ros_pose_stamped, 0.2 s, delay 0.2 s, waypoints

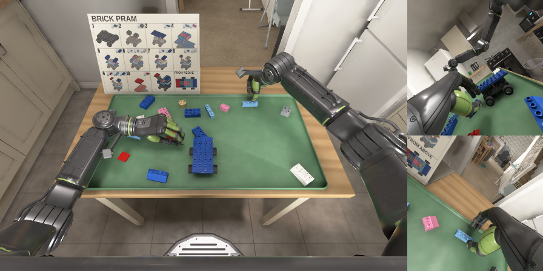R 659 -192 69, 0 0 -100, 100 4 0, 32, tips 15 23 124, 24 70 125, 6 70 126, -10 40 66, -21 39 60. L 439 86 67, -2 -69 -72, 2 72 -69, 12, tips 15 -34 124, 23 -60 126, 6 -60 125, -10 -40 66, -22 -39 59. Base. Head 0 55. Camera 96 0 594, 57 0 -82, 0 -100 0
right_pose: {position: {x: 0.6590, y: -0.1917, z: 0.0689}, orientation: {x: 0.691, y: 0.723, z: 0.000, w: 0.001}}
right_gripper: {position: 0.0319}
right_thumb: {thumb_x: 0.0150, thumb_y: 0.0235, thumb_z: 0.1244}
right_index: {index_x: 0.0238, index_y: 0.0703, index_z: 0.1251}
right_middle: {middle_x: 0.0064, middle_y: 0.0705, middle_z: 0.1256}
right_ring: {ring_x: -0.0098, ring_y: 0.0399, ring_z: 0.0663}
right_little: {little_x: -0.0214, little_y: 0.0390, little_z: 0.0597}
left_pose: {position: {x: 0.4386, y: 0.0855, z: 0.0671}, orientation: {x: -0.013, y: -0.927, z: 0.375, w: 0.005}}
left_gripper: {position: 0.0116}
left_thumb: {thumb_x: 0.0153, thumb_y: -0.0335, thumb_z: 0.1244}
left_index: {index_x: 0.0232, index_y: -0.0601, index_z: 0.1256}
left_middle: {middle_x: 0.0064, middle_y: -0.0600, middle_z: 0.1249}
left_ring: {ring_x: -0.0099, ring_y: -0.0401, ring_z: 0.0658}
left_little: {little_x: -0.0216, little_y: -0.0394, little_z: 0.0592}
base: {forward: 0.0000, left: 0.0000, turn_left: 0.000}
head: {pan: 0.000, tilt: 0.961}

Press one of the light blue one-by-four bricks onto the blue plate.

right_pose: {position: {x: 0.6591, y: -0.1928, z: 0.0353}, orientation: {x: 0.691, y: 0.723, z: -0.001, w: 0.001}}
right_gripper: {position: 0.0320}
right_thumb: {thumb_x: 0.0151, thumb_y: 0.0236, thumb_z: 0.1244}
right_index: {index_x: 0.0238, index_y: 0.0704, index_z: 0.1251}
right_ring: {ring_x: -0.0099, ring_y: 0.0398, ring_z: 0.0658}
right_little: {little_x: -0.0211, little_y: 0.0393, little_z: 0.0599}
left_pose: {position: {x: 0.4385, y: 0.0849, z: 0.0676}, orientation: {x: -0.014, y: -0.928, z: 0.373, w: 0.005}}
left_gripper: {position: 0.0119}
left_thumb: {thumb_x: 0.0153, thumb_y: -0.0333, thumb_z: 0.1245}
left_index: {index_x: 0.0233, index_y: -0.0603, index_z: 0.1257}
left_middle: {middle_x: 0.0064, middle_y: -0.0602, middle_z: 0.1250}
left_ring: {ring_x: -0.0099, ring_y: -0.0403, ring_z: 0.0658}
left_little: {little_x: -0.0213, little_y: -0.0390, little_z: 0.0596}
base: {forward: -0.0002, left: 0.0002, turn_left: 0.000}
head: {pan: 0.002, tilt: 0.960}
